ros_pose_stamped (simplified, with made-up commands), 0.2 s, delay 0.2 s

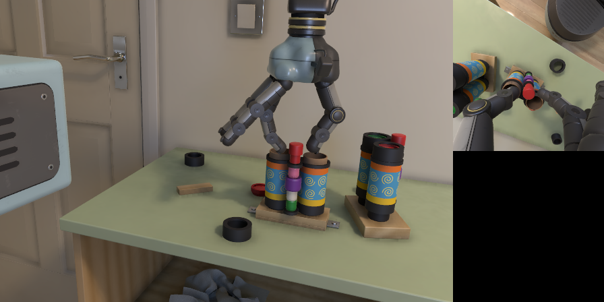R 685 -115 940, -1 0 -100, -54 84 0, 35, tips 0 -30 175, 30 124 157, 0 28 178, -30 122 160. Camera -14 -318 1144, 86 42 -30, 44 -90 3
pose: {position: {x: 0.6848, y: -0.1150, z: 0.9404}, orientation: {x: 0.280, y: -0.960, z: 0.000, w: 0.004}}
gripper: {position: 0.0351}
thumb: {thumb_x: 0.0000, thumb_y: -0.0300, thumb_z: 0.1755}
index: {index_x: 0.0303, index_y: 0.1243, index_z: 0.1571}
middle: {middle_x: 0.0000, middle_y: 0.0284, middle_z: 0.1783}
ring: {ring_x: -0.0303, ring_y: 0.1219, ring_z: 0.1595}

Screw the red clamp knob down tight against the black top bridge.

pose: {position: {x: 0.6850, y: -0.1149, z: 0.9406}, orientation: {x: 0.611, y: -0.791, z: -0.002, w: 0.004}}
gripper: {position: 0.0348}
thumb: {thumb_x: 0.0000, thumb_y: -0.0302, thumb_z: 0.1755}
index: {index_x: 0.0303, index_y: 0.1253, index_z: 0.1561}
middle: {middle_x: 0.0000, middle_y: 0.0283, middle_z: 0.1784}
ring: {ring_x: -0.0303, ring_y: 0.1258, ring_z: 0.1556}
